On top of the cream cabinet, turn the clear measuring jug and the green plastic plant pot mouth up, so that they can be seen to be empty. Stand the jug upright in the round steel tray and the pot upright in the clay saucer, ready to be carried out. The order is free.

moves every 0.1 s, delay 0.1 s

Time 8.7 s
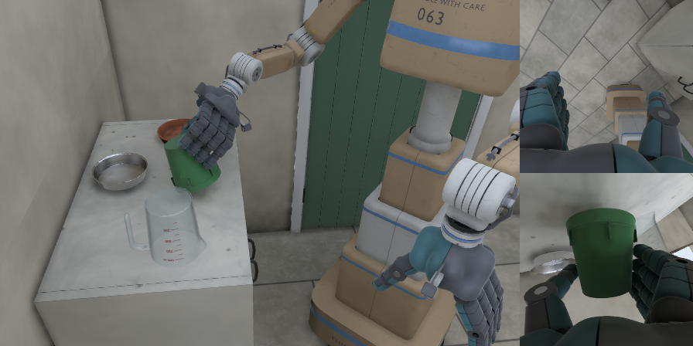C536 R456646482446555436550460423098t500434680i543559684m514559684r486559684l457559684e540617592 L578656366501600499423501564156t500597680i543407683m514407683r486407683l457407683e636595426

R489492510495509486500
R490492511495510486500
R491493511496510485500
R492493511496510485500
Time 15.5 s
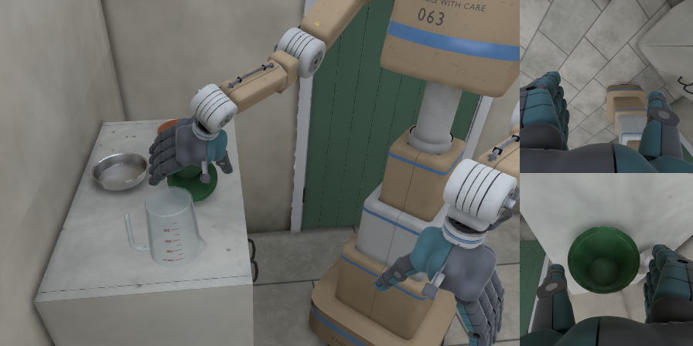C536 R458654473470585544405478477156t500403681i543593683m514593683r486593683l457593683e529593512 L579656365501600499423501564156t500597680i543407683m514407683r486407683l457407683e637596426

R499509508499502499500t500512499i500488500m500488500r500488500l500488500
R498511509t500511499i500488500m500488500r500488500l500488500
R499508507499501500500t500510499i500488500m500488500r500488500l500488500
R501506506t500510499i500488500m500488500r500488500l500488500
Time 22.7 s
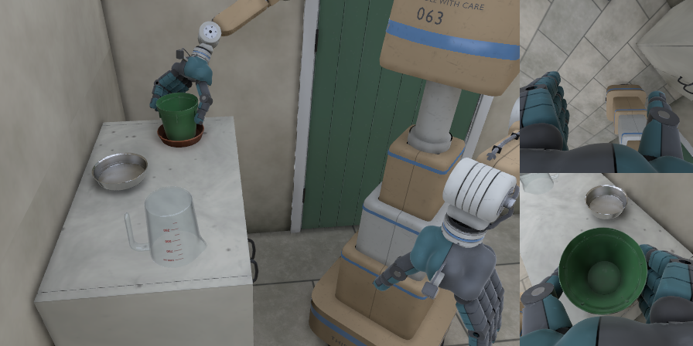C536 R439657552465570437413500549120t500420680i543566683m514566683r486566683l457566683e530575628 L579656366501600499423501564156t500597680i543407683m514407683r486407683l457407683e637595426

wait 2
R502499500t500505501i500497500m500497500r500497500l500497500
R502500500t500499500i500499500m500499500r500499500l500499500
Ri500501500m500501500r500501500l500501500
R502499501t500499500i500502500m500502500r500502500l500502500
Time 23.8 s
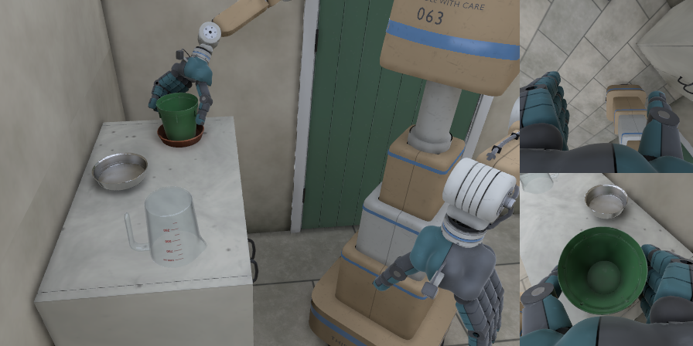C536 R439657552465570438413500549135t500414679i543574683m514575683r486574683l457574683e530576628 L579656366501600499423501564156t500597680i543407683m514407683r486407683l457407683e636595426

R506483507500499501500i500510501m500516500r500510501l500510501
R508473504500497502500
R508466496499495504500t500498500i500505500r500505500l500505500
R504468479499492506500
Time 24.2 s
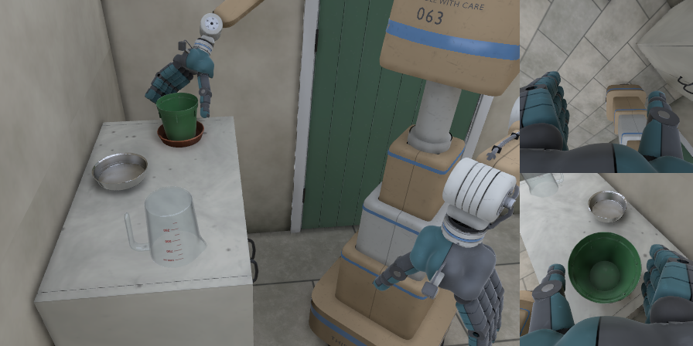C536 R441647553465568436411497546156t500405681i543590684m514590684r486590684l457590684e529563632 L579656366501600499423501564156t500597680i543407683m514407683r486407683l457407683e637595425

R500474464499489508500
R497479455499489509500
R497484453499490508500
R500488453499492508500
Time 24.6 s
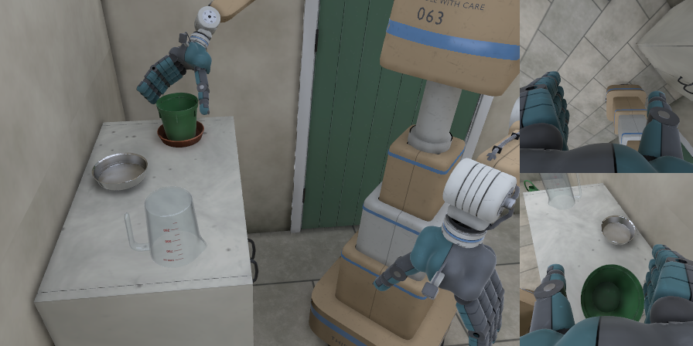C536 R440639537467564431406488533156t500403680i543593683m514593683r486593683l457593683e526564629 L579656366501600499423501564156t500597680i543407683m514407683r486407683l457407683e636595425

R503491453498493508500
R508495453497495508500
R511499452497497507500
R515503453496499505500
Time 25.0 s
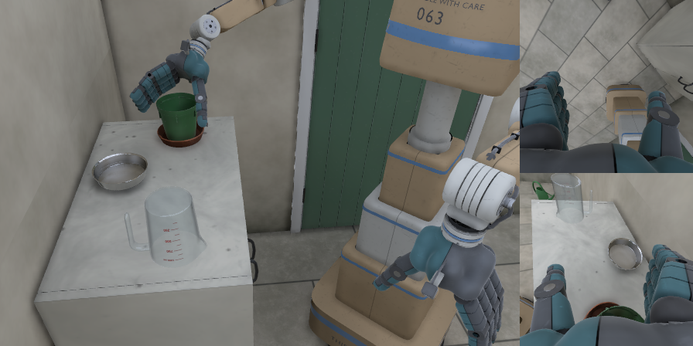C536 R442637513467558426406477524156t500403680i543593683m514593683r486593683l457593683e524583618 L579656366501600499423501564156t500597680i543407683m514407683r486407683l457407683e637596426

R518506455495500503500
R521507456494502502500
R522506456494503502500
R521505456493503501500
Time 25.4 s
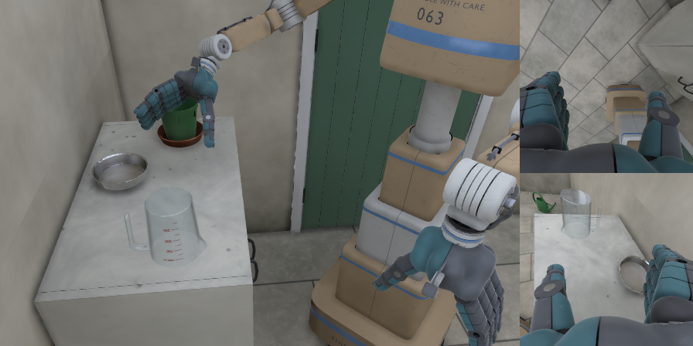C536 R448640496464551422407476528156t500403680i543593683m514593683r486593683l457593683e528596610 L579656366501600499423501564156t500597680i543407683m514407683r486407683l457407683e637596426

R520505455493504499500
R517505454494505497500
R516505453494506496500
R514505454495506496500
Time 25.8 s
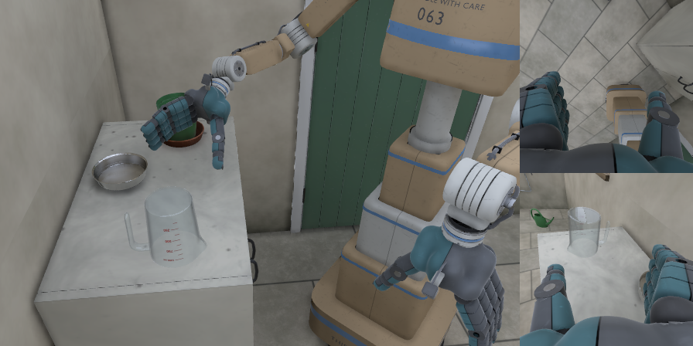C536 R455643475459544420409481536156t500403680i543593683m514593683r486593683l457593683e535612595 L579656366501600499423501564156t500597680i543407683m514407683r486407683l457407683e637596426

R514504454496506495500
R514504453496505494500
R513505454497505495500
R509505460498504496500
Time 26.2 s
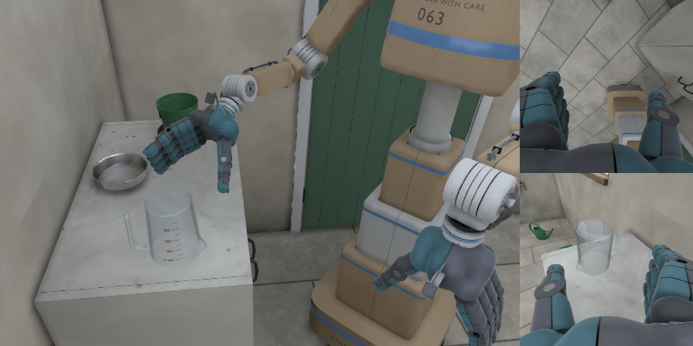C536 R461646454456542421411491545156t500403680i543593683m514593683r486593683l457593683e542622574 L579656366501600499423501564156t500597680i543407683m514407683r486407683l457407683e637596426

R505504468499502497500
R501504480
R499502489
R499500497500500500500
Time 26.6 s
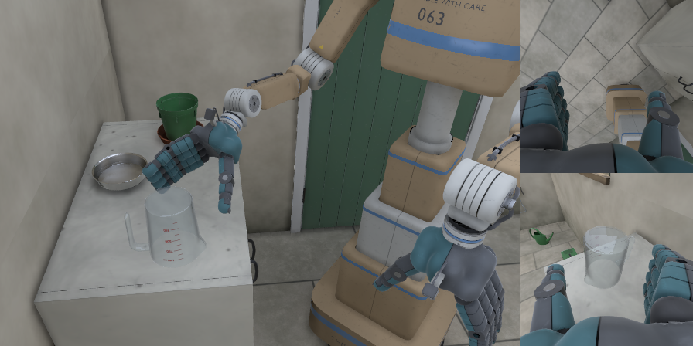C536 R462649442455543421412495547156t500403680i543593683m514593683r486593683l457593683e544624560 L579656365501600499423501564156t500597680i543407683m514407683r486407683l457407683e637596426

hold
R501498501
hold
hold
hold
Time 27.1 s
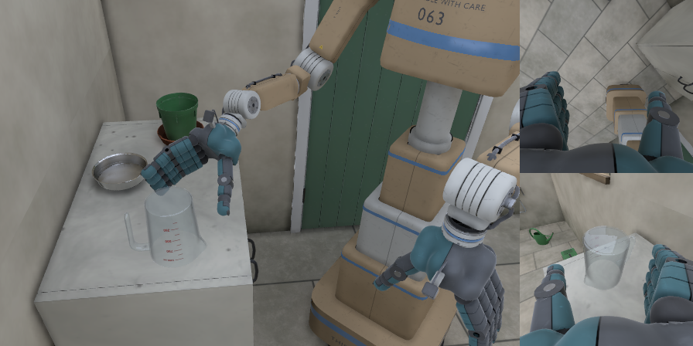C536 R461649441455543421412495547156t500403680i543593683m514593683r486593683l457593683e544623558 L579656366501600499423501564156t500597680i543407683m514407683r486407683l457407683e637596426

R500498500
hold
hold
hold
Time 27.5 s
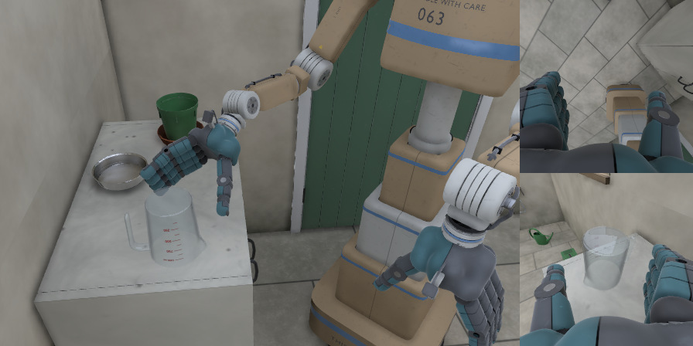C536 R461650441455543421412495547156t500403680i543593683m514593683r486593683l457593683e543623558 L579656366501600499423501564156t500597680i543407683m514407683r486407683l457407683e637596426

R499500495500501500500t500506500i500494500m500494500r500494500l500494500
R496503490t500512500i500489500m500489500r500489500l500489500
R494506484500502500500t500512500i500488500m500488500r500488500l500488500
R493508482t500510500i500489500m500489500r500489500l500489500
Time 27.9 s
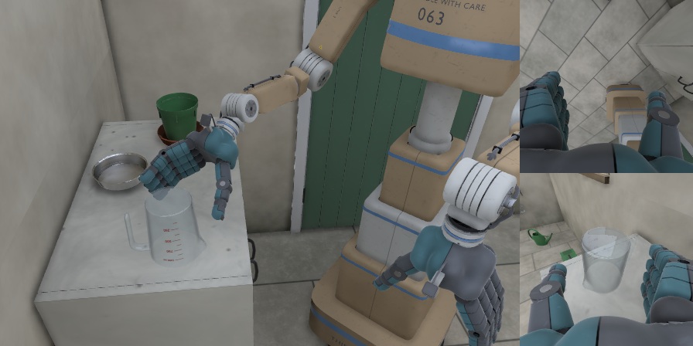C536 R459651438455543422412495548149t500410681i543585684m514585684r486585684l457585684e543623555 L579656366501600499423501564156t500597680i543407683m514407683r486407683l457407683e637596426

R493507482500502500500t500510499i500489500m500489500r500489500l500489500
R492506485t500510500i500489500m500489500r500489500l500489500
R494505488t500510499i500489499m500489499r500489499l500489499
R496503491t500510500i500489500m500489500r500489500l500489500
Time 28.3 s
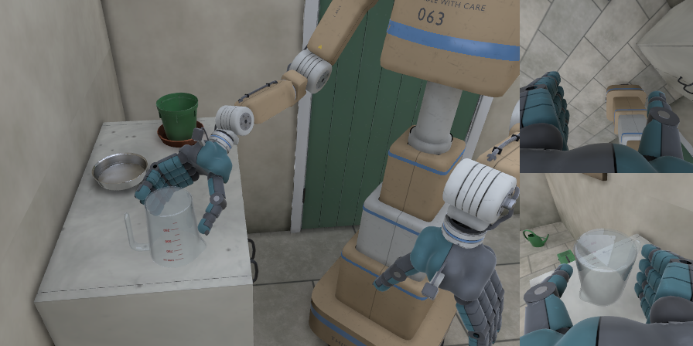C536 R455656429453543423413495550122t500423681i543571684m514571684r486571684l457571684e540619545 L579656366501600499423501564156t500597680i543407683m514407683r486407683l457407683e637596426

R497501494t500510499i500489500m500489500r500489500l500489500
R499500497t500510499i500488500m500488500r500488500l500488500
R500499499t500498500i500488500m500488500r500488500l500488500
Rt500496500i500488500m500501500r500501500l500488500
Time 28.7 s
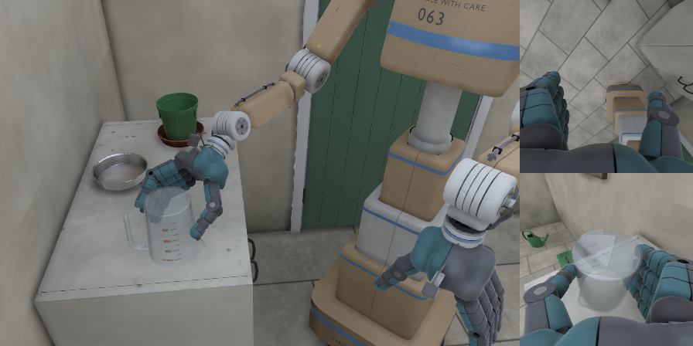C536 R453657427453543423413495550104t500430680i543560684m514560684r486560684l457560684e539618542 L579656366501600499423501564156t500597680i543407683m514407683r486407683l457407683e637596426

Rt500505501i500501500m500501500r500501500l500501500
Rt500514501i500501500m500502500r500502500l500501500
Rt500520501i500498500m500501500r500501500l500498500
Ri500495500m500497500r500497500l500495500
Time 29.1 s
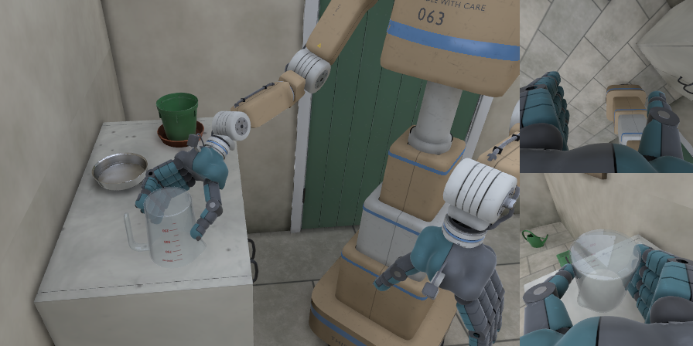C536 R453657427453543423414495550103t500431681i543560684m514560684r486560684l457560684e539618542 L579656366501600499423501564156t500597680i543407683m514407683r486407683l457407683e637596426

Rm500494500r500494500
R502498501t500514500i500494500
hold
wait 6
R501490500
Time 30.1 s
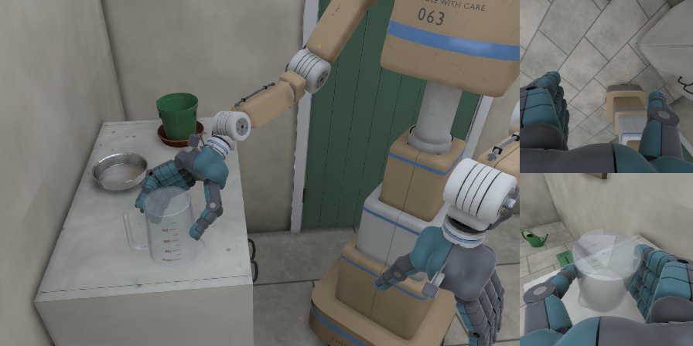C536 R454657427453543423414495550102t500432680i543560684m514560684r486560684l457560684e539618542 L579656366501600499423501564156t500597680i543407683m514407683r486407683l457407683e637596426

R502481499502499500500
R504475496507497502500
R506476495511495503500
R506482495514494503500
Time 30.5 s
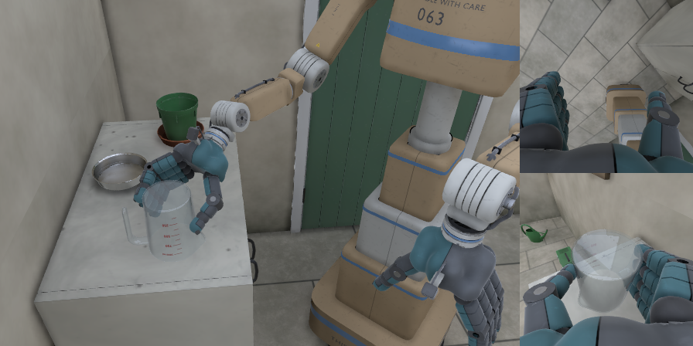C536 R454650426454548425412490547102t500432680i543560684m514560684r486560684l457560684e538617542 L579656366501600499423501564156t500597680i543407683m514407683r486407683l457407683e637596426

R505489496516493503500
R505493498516493504500
R505494501516494504500
R506495503516494503500
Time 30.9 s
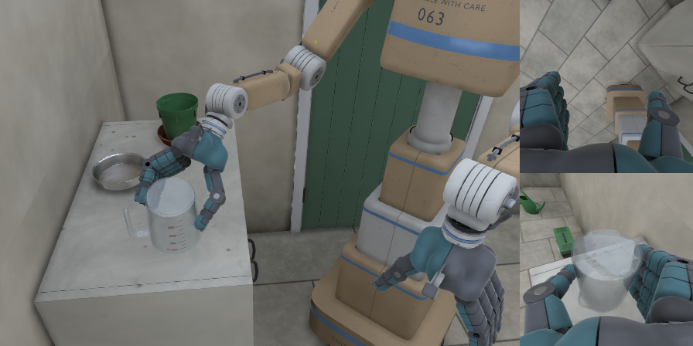C536 R456647425459562434409476534102t500432680i543560684m514560684r486560684l457560684e534613536 L579656365501600499423501564156t500597680i543407683m514407683r486407683l457407683e637596426

R507495504516494503500
R508496506516494503500
R509496507516494503500
R509497508516493502500
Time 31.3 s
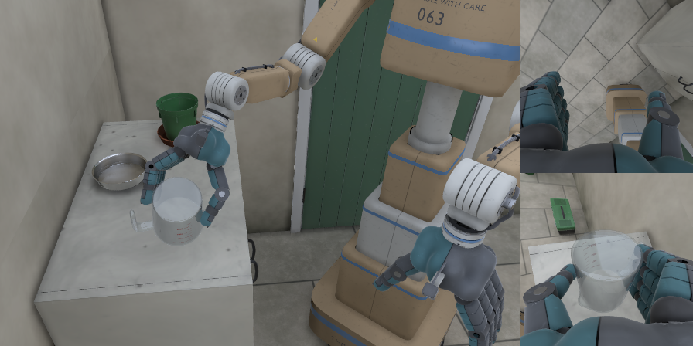C536 R459647428461577449408464516102t500432680i543560684m514560684r486560684l457560684e533609529 L579656366501600499423501564156t500597680i543407683m514407683r486407683l457407683e637596426

R509498509516493502500
R510500511516493502500
R510501512516493503500
R509502514516493503500
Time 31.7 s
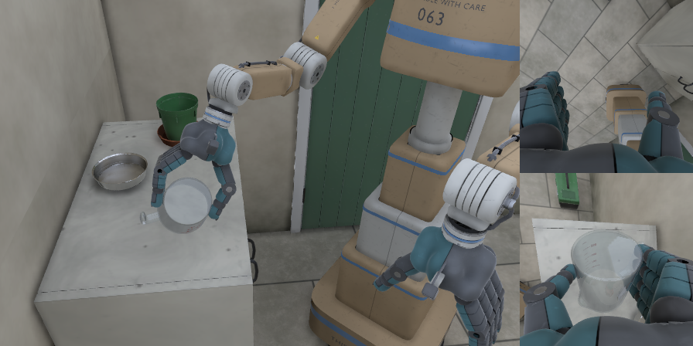C536 R462647431463585462409460499102t500432680i543560684m514560684r486560684l457560684e533607525 L579656366501600499423501564156t500597680i543407683m514407683r486407683l457407683e637596426

R507502515516493502500
R503503517516493502500
R501504519516493502500
R499504521516493503500
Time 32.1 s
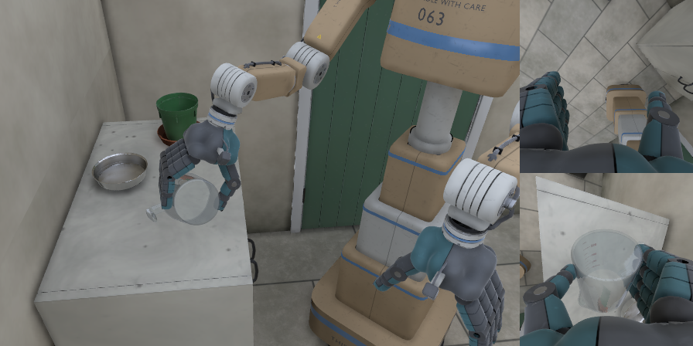C536 R464650438463590479411459479102t500432680i543560684m514560684r486560684l457560684e534605521 L579656365501600499423501564156t500597680i543407683m514407683r486407683l457407683e637596426

R496503523516493503500
R493503525516493503500
R491502526517493503500
R490502527517494503500
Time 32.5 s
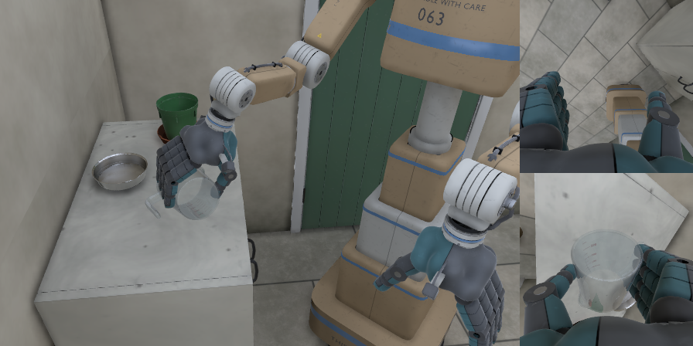C536 R461652448460592498416462460102t500432680i543560684m514560684r486560684l457560684e534604519 L579656366501600499423501564156t500597680i543407683m514407683r486407683l457407683e637596426

R489502527516494503500
R488501528516494503500
R488501528516495502500
R490502525514496502500
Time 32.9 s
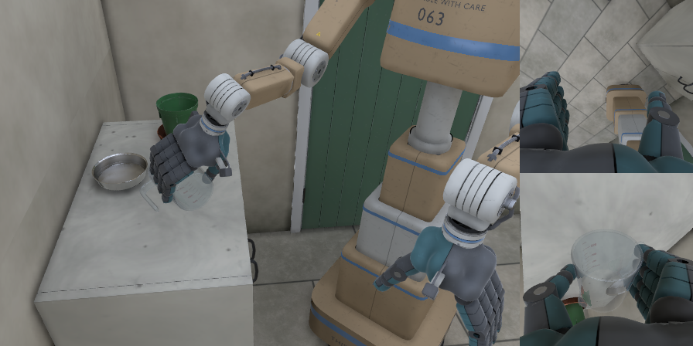C536 R455654460456588516422471444102t500432680i543560684m514560684r486560684l457560684e533602519 L579656366501600499423501564156t500597680i543407683m514407683r486407683l457407683e637596426

R492503520511496501500
R496505513507497501500
R499505508504499501500
R502504504
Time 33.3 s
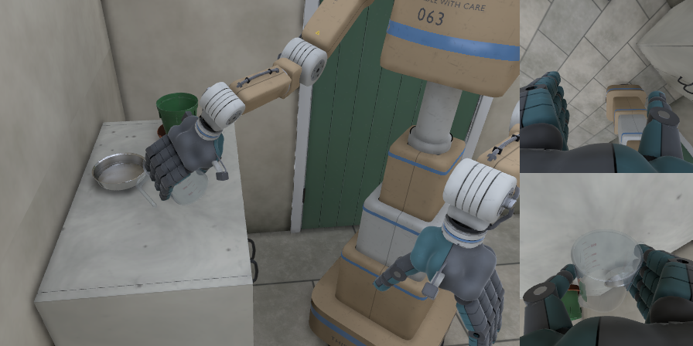C536 R452657468454585526426479436102t500432680i543560684m514560684r486560684l457560684e532601518 L579656366501600499423501564156t500597680i543407683m514407683r486407683l457407683e637596426

hold
hold
hold
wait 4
R504501502501500500500
